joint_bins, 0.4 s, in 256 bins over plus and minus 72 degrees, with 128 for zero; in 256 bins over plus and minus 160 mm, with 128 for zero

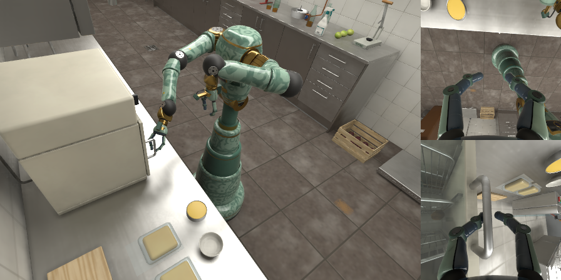R joints 87 -11 -117 50 54 -19 -32, 540 190 167, 62 55 -55, -67 75 -1, 8, tips 0 -10 96, 0 9 97. L joints 132 63 -114 102 -70 99 -53, 361 274 343, 0 0 -100, 0 -100 0, 27, tips 0 24 96, 0 -14 95. Torso joints 529. Camera 753 797 844, -45 -56 -70, -83 55 9

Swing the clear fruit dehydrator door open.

121 151 144 166 86 126 141 0 128 132 126 128 121 125 128 128 128 129 128 128 128 109 128 131 129 128 117 131 128
